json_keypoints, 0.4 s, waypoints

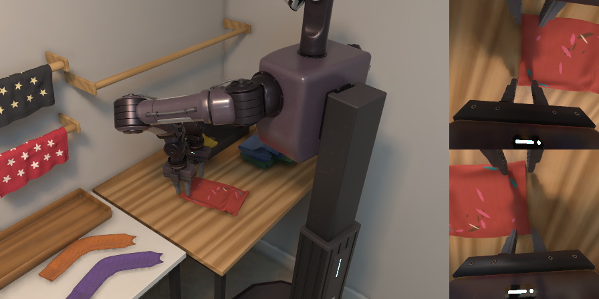R 461 93 834, -6 1 -100, 88 48 -5, 30. L 403 200 834, -2 -12 -99, -88 -48 7, 31. Base. Camera -626 895 1822, 63 -55 -54, -64 -77 3
{"right": {"points": [468.8, 92.4, 953.9, 439.5, 81.4, 835.4, 483.2, 105.1, 832.9]}, "left": {"points": [405.3, 213.7, 952.9, 381.0, 187.5, 835.6, 425.6, 211.9, 832.0]}, "base": [0.0, 0.0, 0.000]}

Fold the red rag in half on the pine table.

{"right": {"points": [469.0, 91.9, 937.7, 439.5, 81.0, 819.2, 483.3, 104.6, 816.6]}, "left": {"points": [406.4, 210.8, 936.9, 382.1, 184.6, 819.5, 426.7, 209.0, 815.9]}, "base": [0.0, -0.1, 0.000]}
